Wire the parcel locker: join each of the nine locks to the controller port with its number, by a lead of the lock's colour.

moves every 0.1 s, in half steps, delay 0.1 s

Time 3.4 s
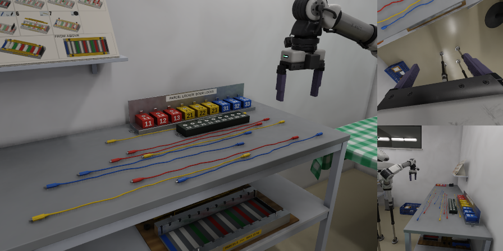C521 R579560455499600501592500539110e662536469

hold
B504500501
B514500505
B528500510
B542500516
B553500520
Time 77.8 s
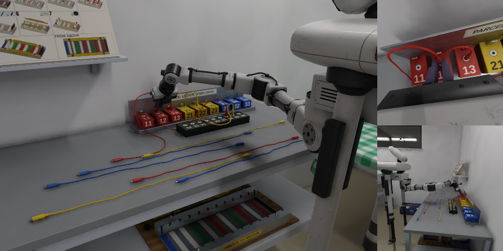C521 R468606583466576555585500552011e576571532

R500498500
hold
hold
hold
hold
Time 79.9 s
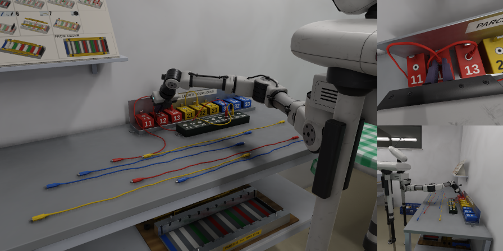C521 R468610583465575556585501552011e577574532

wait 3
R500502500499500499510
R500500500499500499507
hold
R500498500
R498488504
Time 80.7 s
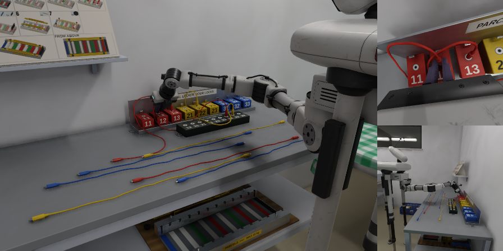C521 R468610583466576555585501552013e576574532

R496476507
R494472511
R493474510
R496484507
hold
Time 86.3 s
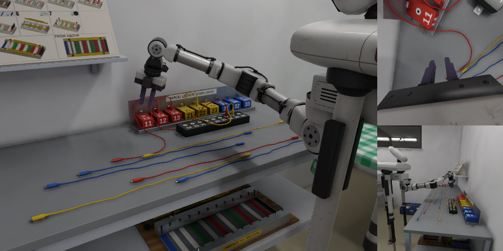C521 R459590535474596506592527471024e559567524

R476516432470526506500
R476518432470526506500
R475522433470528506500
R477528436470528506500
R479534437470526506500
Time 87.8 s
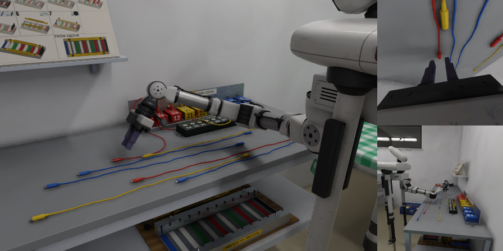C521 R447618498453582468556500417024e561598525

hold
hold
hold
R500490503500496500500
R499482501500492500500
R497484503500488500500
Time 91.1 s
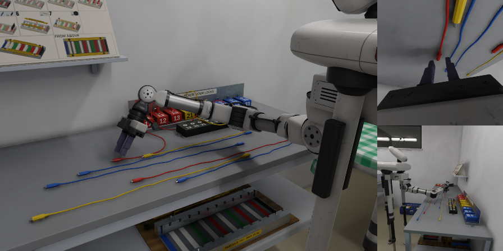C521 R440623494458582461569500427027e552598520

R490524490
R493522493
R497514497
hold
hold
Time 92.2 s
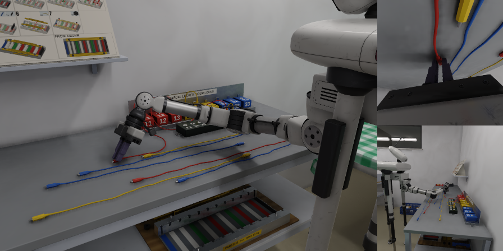C521 R439627492458582461569501427011e551601519

R500502500
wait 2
R500486500503496500500
R500466500509494497500
R499438501517490498500e483444500
R501420504523486498500e476424498
R507412519530480496500e479416495
R512412530533478497500
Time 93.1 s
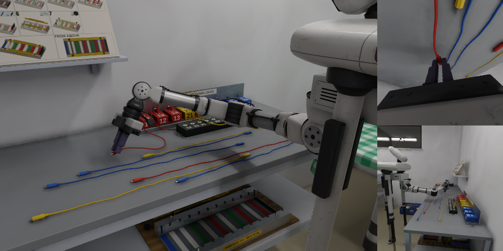C521 R439614493462587468574508434011e547587519

R515416539534478495500
R516422543534480495500
R517426550536480494500
R519430551536478494500e500430489
R523434553534478495500e507434493
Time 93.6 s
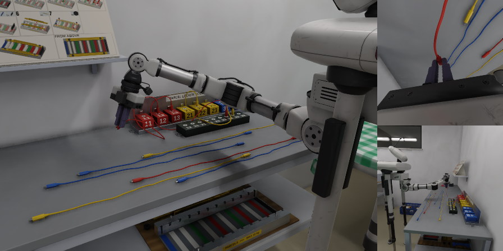C521 R443594504470595490586522453011e545569516

R526440553534478495500
R533448555534478495500
R537456556534478495500
R542466556534478495500
R545472556534478495500e546470519
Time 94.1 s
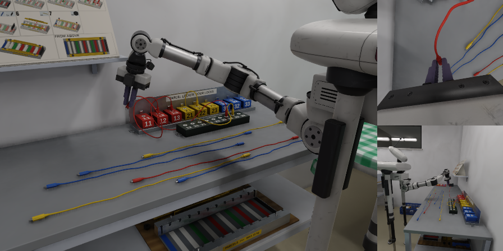C521 R451580517474596513593529479011e551558518

R550478558534478495500
R554482559534478495500
R557490559534478495500
R561494558534480495500e574488529
R564498558534480495500e581490527
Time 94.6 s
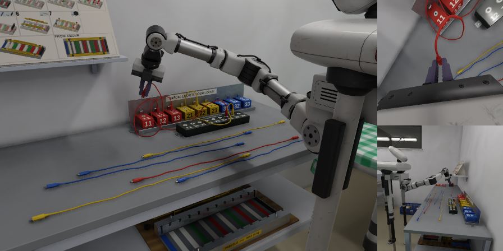C521 R464576532472589536596527506011e567554525

R567500558534478495500e586492526
R568506560534478495500e590500525
R569506561534478495500e594502521
R568508560534478495500e596506516
R568508560534478495500e594510512
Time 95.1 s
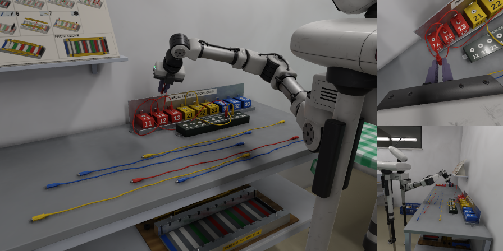C521 R481577547467576555593518531011e589553530

R569516558534480495500e599512508
R569528555534480495500e600520504
R561554547530482496500e590530502
R549580534524484496500
R529600516
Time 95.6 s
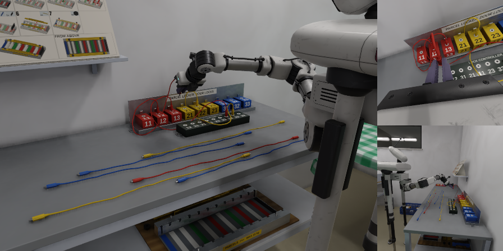C521 R497585560458560568587503550011e612560532

R516604502504496499500e521554508
R504594496e504546507
R502576496e503536506
R500558497e498528504
R501542499
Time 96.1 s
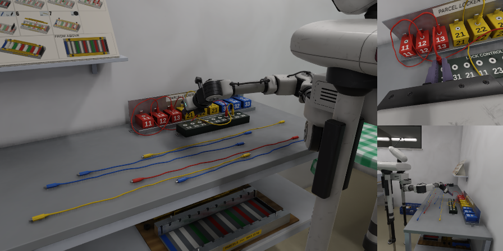C521 R500608561457558569585500553011e615571533

R501522499
R500508500
hold
hold
hold
R499508501
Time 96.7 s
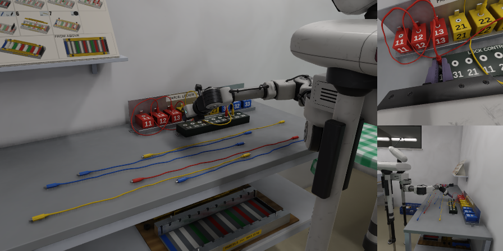C521 R500612561457558569585500553011e615573533

R499518501503500500500
R499522501
R500520500
R500520500
R500522500
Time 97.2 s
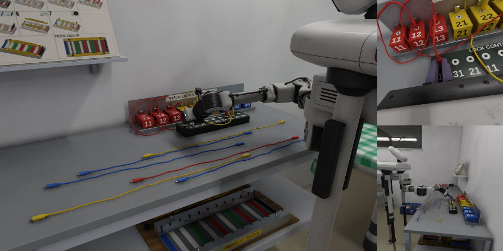C521 R500616561457556570585500553011e615576534

R500526500
R499530501e501508501
hold
hold
R500516500
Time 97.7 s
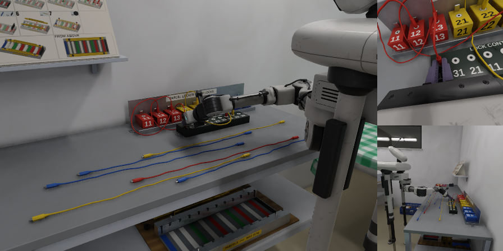C521 R500617561456554571585500553011e615577534

R500510500
R500504500
R500498500
hold
hold
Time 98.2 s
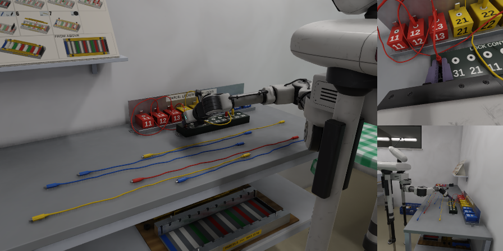C521 R500617561457557570585500553011e614576534

hold
hold
hold
R500498500500500500513
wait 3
R503496494
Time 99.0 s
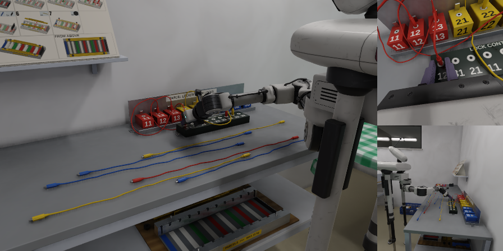C521 R500617561457557570585500553024e614576534

R510488485
R519476471500498497500e514474495
R525464460499494490500
R529454453495490480500
R529450450491486473500
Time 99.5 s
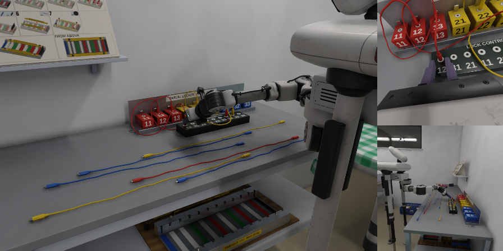C521 R504612555458559568584496555024e618569532

R532454453492482469500
R536460463492482466500e517436483
R543468473492482466500e517442481
R546478484490482466500e523452481
R552488497490480466500
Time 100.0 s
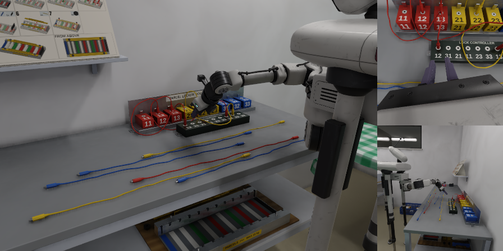C521 R513601545467574558571479567024e622554528

R558494508491480467500
R563502517492482466500
R564508524492482466500
R567512530492482466500
R570512533492482466500e526522498
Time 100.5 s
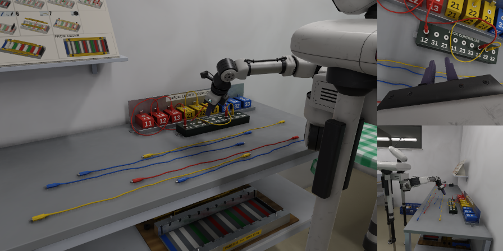C521 R528601549482586548550466580024e630551524

R571512531492482466500
R569514531490480466500
R570512533491480464500
R571510531492482466500
R571510531492482466500e513482488
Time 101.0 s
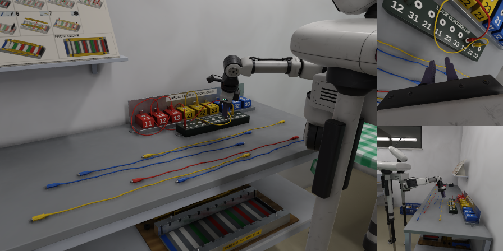C521 R546604557502592540525461589024e635554523

R571512531492482466500e510482488
R570510533492482466500e507484490
R570510533492482466500e506488492
R570508533492480466500e506486492
R570508533492480466500e503484492
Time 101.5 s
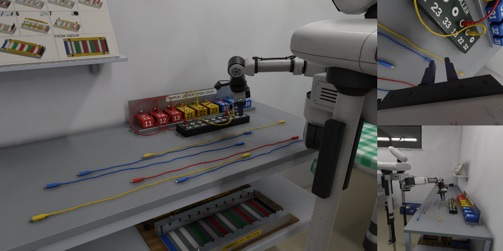C521 R564607565523591535499464593024e638550520

R568506534492482466500
R568508534492482466500
R570508533492482466500
R571508534492480466500
R571506534492480466500e502486493
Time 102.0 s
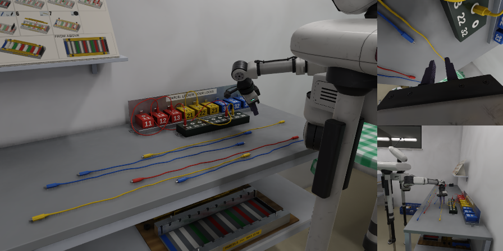C521 R581609573543583534474475593024e639548519

R568506534492482466500e500484492
R568506534492482466500e499486493
R568508534492480466500e500490494
R564512533492482469500
R554520528494484473500
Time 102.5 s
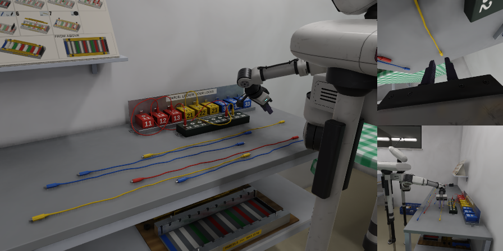C521 R599611582560570538453492588024e639545517

R539528521498488480500
R518532510499494490500
R504526502
hold
R500504500
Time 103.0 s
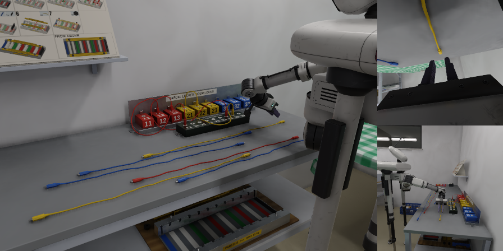C521 R605617586565564540447500585024e639548518

hold
hold
hold
R511506506
R522512515
R536522524500502500500
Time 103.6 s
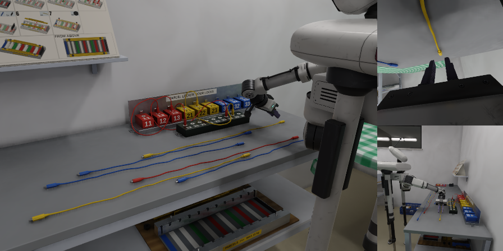C521 R607618587565564540447500585024e640548518

R542526526e513514499
R538528522e510512499
R526524516
R515524510
R511522506
